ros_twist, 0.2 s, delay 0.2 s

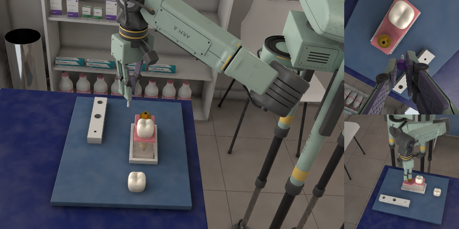R 637 226 177, 1 1 -100, 73 68 1, 13. Camera 524 1002 725, 0 -79 -62, -99 -9 11

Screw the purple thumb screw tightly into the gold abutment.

twist: {linear: {x: -0.046, y: -0.007, z: -0.046}, angular: {x: 0.00, y: 0.00, z: 0.00}}
gripper: {position: 0.000}
